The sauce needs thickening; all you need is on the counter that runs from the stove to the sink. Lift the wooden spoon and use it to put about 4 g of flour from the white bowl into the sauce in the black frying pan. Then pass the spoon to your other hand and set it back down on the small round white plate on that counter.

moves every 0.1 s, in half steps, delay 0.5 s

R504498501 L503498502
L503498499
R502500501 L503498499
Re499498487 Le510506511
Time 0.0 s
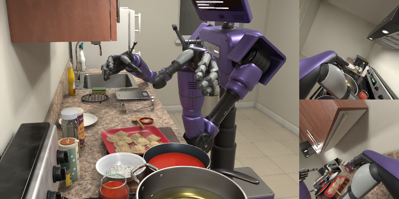C519 R466604687546524415416481449168t526482716i537682718m507683719r478684713l451681680e522659851 L527569506439537430432519570168t526518716i537318718m507317719r478316713l451319680e566668590

hold
Re502494487 L503498502e517504514
Re503492488 Le521504516
Re506490487 Le522502517
Re506488487 Le522502517
R503500499e508488488 L503500499e524500518
Re508486488 Le526498519
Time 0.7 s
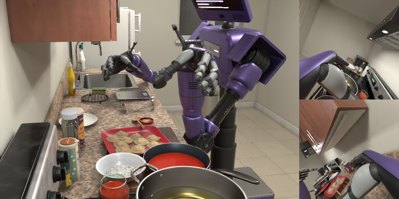C519 R466604687546524415416481449168t526482716i537682718m507683719r478684713l451681680e523658851 L527569506439537430432519570168t526518716i537318718m507317719r478316713l451319680e567668591

Re509484487 Le527496520
Re509480487 Le531494523
Re512480486 Le532492524
Re512478486 Le533490522
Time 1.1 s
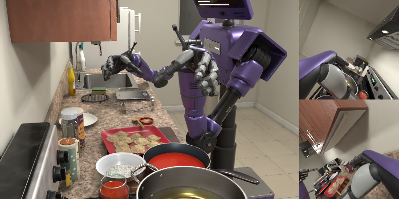C519 R466604687546524415416481449168t526482716i537682718m507683719r478684713l451681680e525656851 L527569506439537430432519570168t526518716i537318718m507317719r478316713l451319680e571668593

Re512476486 Le535488523
Re512476486 Le536486526
Re513474484 Le536484526
Re511474483 Le537482524
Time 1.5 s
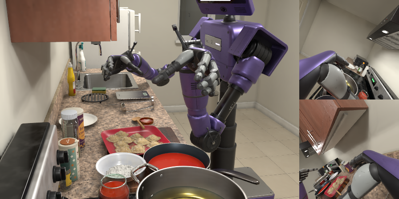C519 R466605687546524415416481449168t526482716i537682718m507683719r478684713l451681680e529652851 L527569506439537430432519570168t526518716i537318718m507317719r478316713l451319680e577666596

Re511472483 Le535480523
Re511472483 Le534480525
Re509472482 Le532478524
Re509472482 Le531476523
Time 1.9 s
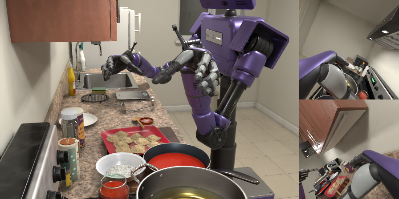C519 R466604687546524415416481449168t526482716i537682718m507683719r478684713l451681680e533647851 L527569506439537430432519570168t526518716i537318718m507317719r478316713l451319680e585664600

Re508472481 Le531474523
Re509472479 Le529474521
Re507472478 Le527472520
Re507472478 Le527472520
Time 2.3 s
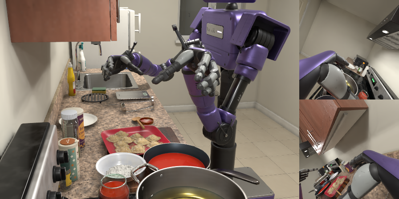C519 R466605687547524415416481449168t526482716i537682718m507683719r478684713l451681680e537641851 L527569506439537430432519570168t526518716i537318718m507317719r478316713l451319680e594661605

Re505470477 Le526470519
Re505470477 Le524468518
Re505470477 Le522468517
Re503468478 Le521466516
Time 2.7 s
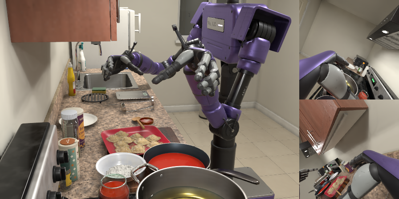C519 R466605687547524415416481449168t526482716i537682718m507683719r478684713l451681680e541636850 L527569506439537430432519570168t526518716i537318718m507317719r478316713l451319680e603656609

Re504468476 Le521466516
Re504468476 Le519464515
Re502468475 Le517464514
Re502468475 Le516464513
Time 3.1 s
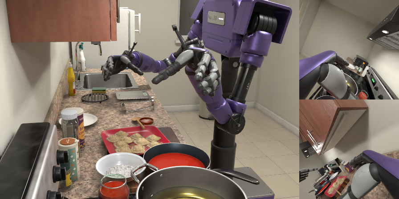C519 R466605687547524415416481449168t526482716i537682718m507683719r478684713l451681680e545630848 L527569506439537430432520570168t526518716i537318718m507317719r478316713l451319680e611650614

Re500468474 Le513462513
Re500468474 Le513462513
Re499468473 Le510462511
Re499468473 L504498501e509462508
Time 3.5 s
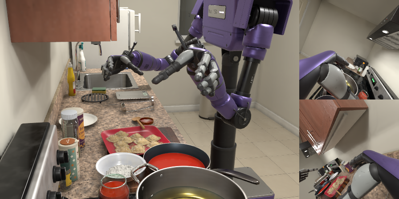C519 R466605687547524415416481449168t526482716i537682718m507683719r478684713l451681680e549624847 L527569506439537430431519570168t526518716i537318718m507317719r478316713l451319680e619644618

R503496499e497468472 Le507462507
Re493470474 Le501466506
Re492476476 Le495472504
Re491480477 Le492478502
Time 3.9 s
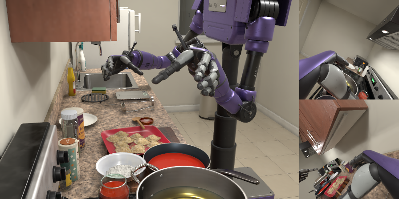C519 R466605687547523415416481449168t526482716i537682718m507683719r478684713l451681680e552617845 L527569506439537430432520570168t526518716i537318718m507317719r478316713l451319680e627637621

Re489482476 L502498501e490478501
Re488482478 Le487480501
hold
Re485488478 Le483488496
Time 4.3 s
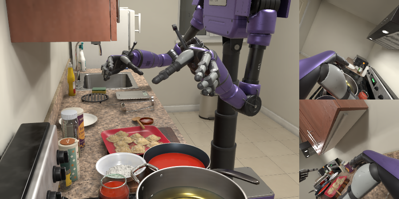C519 R466604687547523415416481449168t526482716i537682718m507683719r478684713l451681680e555611843 L528569506439537430431519570168t526518716i537318718m507317719r478316713l451319680e633629624

hold
R502494501
hold
hold
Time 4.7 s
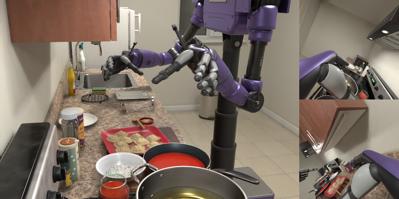C519 R466605687546524415416481449168t526482716i537682718m507683719r478684713l451681680e556608842 L527569506439537430431519570168t526518716i537318718m507317719r478316713l451319680e636625626

hold
hold
hold
Li501500500r500508501l500501500
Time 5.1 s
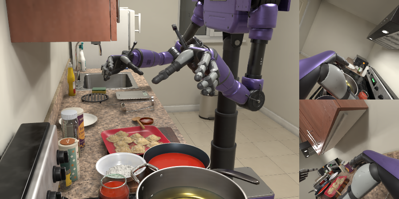C519 R466605687546524415416481449168t526481716i537682718m507683719r478684713l451681680e557607841 L527569506439537430432519570168t526518716i537318718m507317719r478316713l451319680e637624626

Li503500500m502500500r500548497l502526510
Li504500500m503500500r502602459l508579502
Lm503500500r504597415l513606459
Lm502500500r508550417l510576419
Lr503507455l507525429
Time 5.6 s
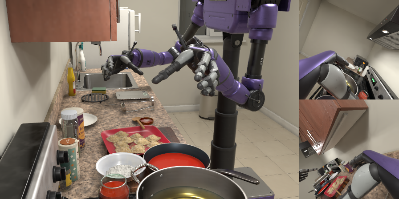C519 R466604687546524415416481449168t526482716i537682718m507683719r478684713l451681680e557607841 L527569506439537430432519570168t526518716i537318718m507317719r478316713l451319680e637624626

Lr500501489l500500471
Lr500500496l500497493
Lt500494502i501510501m500507500r499500494l501499496
L501502506499504497500t500488502i501515501m500512500e501492477
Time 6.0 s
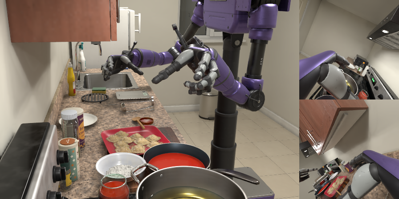C519 R466604687546524415416481449168t526482716i537682718m507683719r478684713l451681680e557607841 L527569506439537430432519570168t526519716i541318718m510317719r483429646l460425659e637624626

L498504513497508493500t500489501i500513500m500512500e521492457
L496508521496514488500t500489500i500511500m500512500e537490436
L490514529498518482500t500491499i500512500m500512500e547490418
L485516538495524478500t500489500i500512500m500512500e550484416
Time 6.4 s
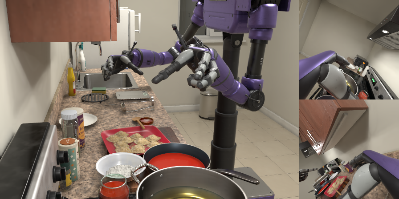C519 R466604687546524415416481449168t526482716i537682718m507683719r478684713l451681680e557607841 L527569506439537430432519570168t526519716i541318719m511317719r483430620l462432608e636624626

L484518542495526475500t500489500i500511500m500512500e543486435
L485520545495528475500t499488500i500512500m500512500e531490460
L485518545497528476500t500489500i500512500m500512500e518494480
L483518544497528476500t500490500i500512500m500512500
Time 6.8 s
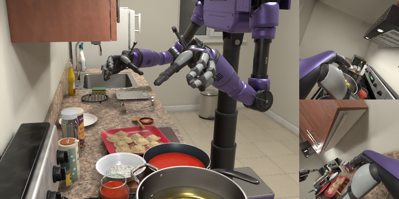C519 R466604687546524415416481449168t526482716i537682718m507683719r478684713l451681680e557606841 L526571510437540433438525574141t527503718i541338719m511334719r483429616l463432605e644623619

L483516544495528475500t500490500i500512500m500512500
L483518544494526477500t500490500i500512500m500512500
L483518544495526478500t500490500i500512500m500512500
L480518545495526478500t500490500i500512500m500512500e500482442
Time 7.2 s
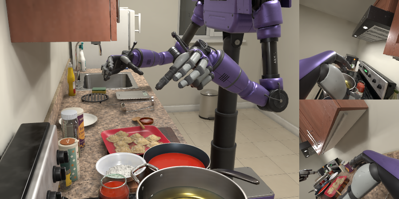C519 R466604687546524415416481449168t526482716i537682718m507683719r478684713l451681680e557606841 L522576519434549443457538582110t526488718i542354719m511350719r483429616l463432605e658620607

L479518543495526475500t500490500i500512500m500512500
L480520542495528475500t500490500i500512500m500512500
L479520543497528476500t500489500i500506500m500512500
L479518543497526476500t500489500i500505500m500505500e477480437
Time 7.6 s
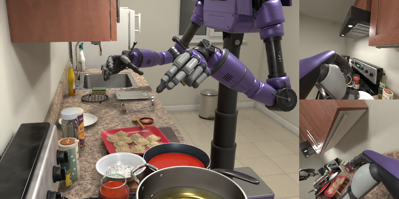C519 R466604687546524415416481449168t526482716i537682718m507683719r478684713l451681680e557606841 L517581529435559453481547586081t526475718i541370719m511366719r483429616l463432605e666618602

L479516543497526476500t500489500m500504500
L476518544497528476500t500499500r500500499
L479518543497528476500t500494499i499504499m500506499r500500497l500499497
L480518545497528476500t500495500i500500499m501501500r500500499l501500500e454476439
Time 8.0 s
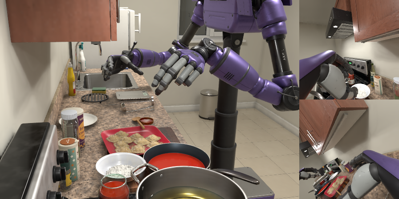C519 R466604687546524415416481449168t526482716i537682718m507683719r478684713l451681680e557606841 L512586539439569462507552585053t526463718i542386720m511382719r483429616l463432605e670613591

L479516546495526478500t500493499i500502499m500502499r500500499l501500499e447474439
L479516546497526476500t499500500i500498500m500498500r500500501l500500502e441476444
L481516547497526476500t499500500i500499501r500500501l500500501e438476449
L481514547497528476500e434476452
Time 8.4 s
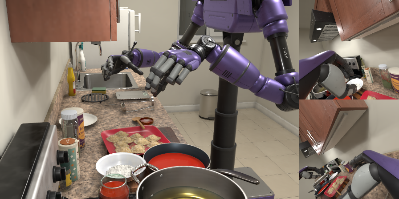C519 R466604687546524415416481449168t526482716i537682718m507683719r478684713l451681680e557606841 L507591549446579470532552579039t526454718i542389720m511388719r483429616l463432604e669608580

L483514548497528476500t500499500
L481516547497528476500
L479516546497528476500
L478516548499526476500
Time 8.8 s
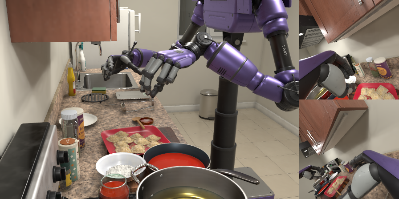C519 R466604687546524415416481449168t526482716i537682718m507683719r478684713l451681680e557606841 L503596559456586475554548569032t526448717i541390719m511390719r483430615l463431604e663603569

L478516548498526477500
L478516548498526477500
L478516548497526476500e414482484
L477518550498526477500e413484493
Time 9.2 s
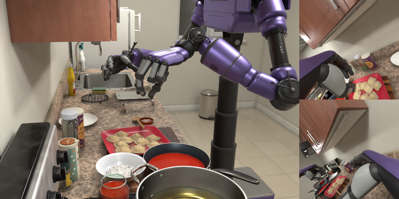C519 R466604687546524415416481449168t526482716i537682718m507683719r478684713l451681680e557606841 L499600570469592478574538555033t526448717i541389720m511389719r483430616l463432604e653598560

L476522547499526480500
L481532540499522483500
L486542532500518486500
L492550523501512491500
